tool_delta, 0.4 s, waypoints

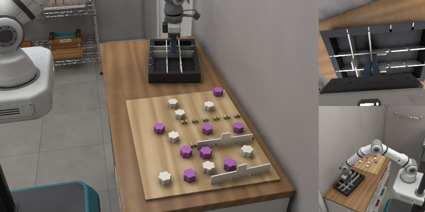R 52 667 1353, 0 100 0, 0 0 -100, 3. Base. Camera 723, -1 57 82, 100 1 0

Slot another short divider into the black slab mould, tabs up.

R500500504500500500519 B500500500
